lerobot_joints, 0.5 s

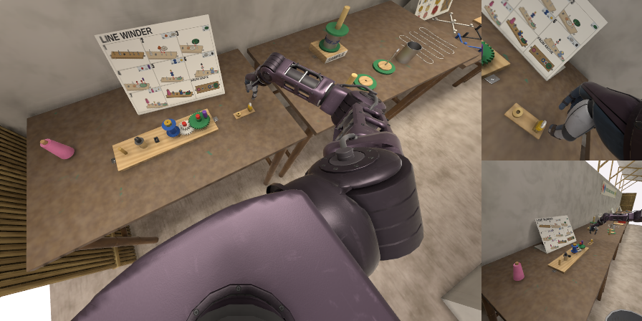R joints 36 57 -42 88 48 -54 29, 548 -337 107, 0 2 -100, 100 -5 0, 19, tips 13 17 104, 13 61 105, 5 36 62, -8 34 55, -18 33 50. Torso joints 754. Base. Head -30 66. Camera 102 -33 631, 35 -20 -91, -50 -87 0
{"j1.pos": 36.1, "j2.pos": 56.7, "j3.pos": -42.1, "j4.pos": 88.1, "j5.pos": 48.0, "j6.pos": -54.3, "j7.pos": 28.6, "grip.pos": 24, "thumb_x.pos": 12.7, "thumb_y.pos": 17.0, "thumb_z.pos": 104.4, "index_x.pos": 13.0, "index_y.pos": 61.2, "index_z.pos": 105.1, "middle_x.pos": 5.4, "middle_y.pos": 36.2, "middle_z.pos": 62.3, "ring_x.pos": -8.2, "ring_y.pos": 33.8, "ring_z.pos": 55.1, "little_x.pos": -17.7, "little_y.pos": 32.7, "little_z.pos": 49.9, "t1.pos": 753.7, "forward.pos": 0.0, "left.pos": 0.0, "turn_left.pos": 0.0, "pan.pos": -30.0, "tilt.pos": 65.8}

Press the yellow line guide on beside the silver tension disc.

{"j1.pos": 34.8, "j2.pos": 56.6, "j3.pos": -42.5, "j4.pos": 85.4, "j5.pos": 47.5, "j6.pos": -51.7, "j7.pos": 26.9, "grip.pos": 24, "thumb_x.pos": 12.8, "thumb_y.pos": 16.9, "thumb_z.pos": 104.4, "index_x.pos": 13.0, "index_y.pos": 61.1, "index_z.pos": 105.0, "middle_x.pos": 5.4, "middle_y.pos": 36.3, "middle_z.pos": 62.4, "ring_x.pos": -8.2, "ring_y.pos": 33.8, "ring_z.pos": 54.4, "little_x.pos": -17.5, "little_y.pos": 32.7, "little_z.pos": 50.0, "t1.pos": 753.8, "forward.pos": 0.0, "left.pos": 0.0, "turn_left.pos": 0.0, "pan.pos": -30.0, "tilt.pos": 65.8}
